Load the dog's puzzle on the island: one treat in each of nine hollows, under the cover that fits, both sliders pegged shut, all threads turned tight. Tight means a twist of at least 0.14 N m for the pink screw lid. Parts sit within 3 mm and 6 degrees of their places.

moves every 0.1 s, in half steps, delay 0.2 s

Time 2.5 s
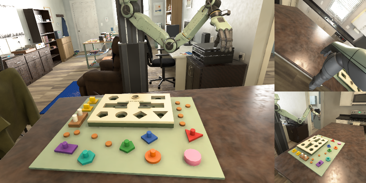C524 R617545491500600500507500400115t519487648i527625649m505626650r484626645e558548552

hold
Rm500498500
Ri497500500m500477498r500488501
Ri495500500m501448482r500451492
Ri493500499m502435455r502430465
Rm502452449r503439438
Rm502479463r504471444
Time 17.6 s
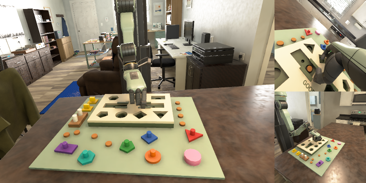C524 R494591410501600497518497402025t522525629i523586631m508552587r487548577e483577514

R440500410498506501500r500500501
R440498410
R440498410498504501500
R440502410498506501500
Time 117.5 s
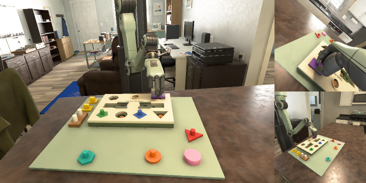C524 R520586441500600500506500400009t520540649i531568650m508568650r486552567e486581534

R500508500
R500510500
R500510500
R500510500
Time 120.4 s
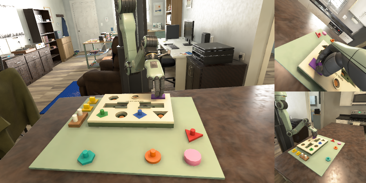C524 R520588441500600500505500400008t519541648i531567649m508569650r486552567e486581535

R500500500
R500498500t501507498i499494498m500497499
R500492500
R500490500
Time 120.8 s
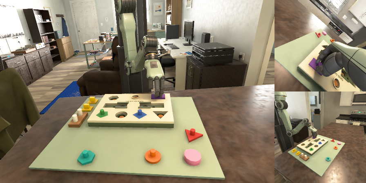C524 R520588441500600500505500400008t519541648i531568650m508569650r486552567e486581535

R500492500
hold
R500500500
hold
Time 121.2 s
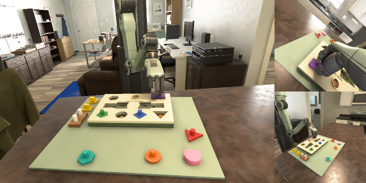C524 R520586441500600500505500400008t519541648i531567650m508569650r486552567e486581534

hold
R501502497500504500500
R502504495500506500500
R501506497
R500508500
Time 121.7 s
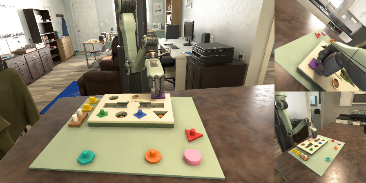C524 R520587441500600500503500400008t519541648i531567650m508569650r486552567e486581534

R500510500
R500510500
R500500500t502509498
Rt503511497i498494498m500496498
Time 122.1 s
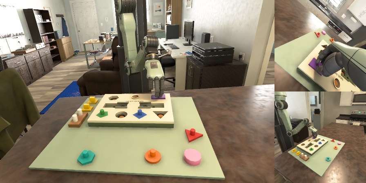C524 R520589441500600500502500400008t519540648i531567650m508568650r486552567e486581535

hold
hold
hold
hold
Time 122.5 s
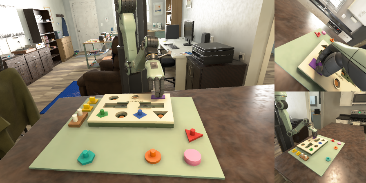C524 R520588441500600500502500400008t519541648i530567650m508568649r486552567e486581535

R502498499t502510498
R502492499t502508498i499494498m500497499
R500486500
hold
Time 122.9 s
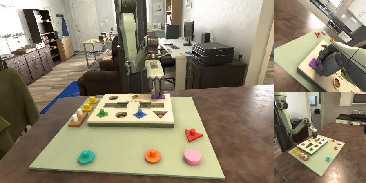C524 R520588441500600500502500400008t519540649i530567650m508568649r486552567e486581534

hold
hold
R499500503500496500500
R498500504500490500500
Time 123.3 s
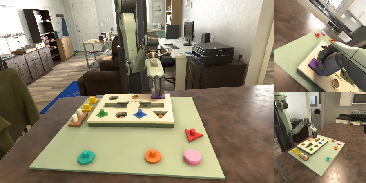C524 R520587441500600500502500400009t520540649i531567650m508568650r486552567e486581533

R497504502500490500500
R498508501500494500500
R498510501
R500510500
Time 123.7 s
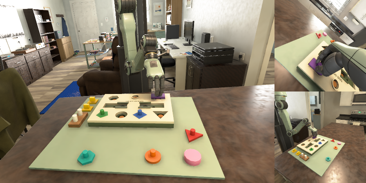C524 R520587441500600500508500400009t520540649i531567650m508568650r486552567e486581535

R500510500
R501512502
R501508502
hold
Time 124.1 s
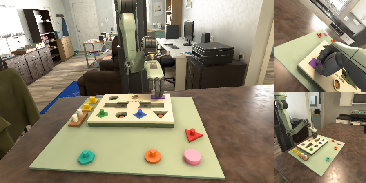C524 R520590441500600500508500400008t520541649i531568650m508569650r486552567e485581536

hold
Rt501506498i499495498m500498499
Rt500502500i500498500m500499500
R500500500500502500500t500499500i500501500m500501500
hold
Rt500499500i500501500m500501500
